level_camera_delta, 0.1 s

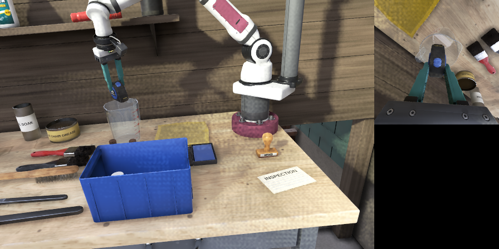R -259 209 854, -6 96 29, -77 14 -62, 32. Camera 426, -3 40 91, 100 8 0

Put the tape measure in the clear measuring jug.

R502526501499500503468
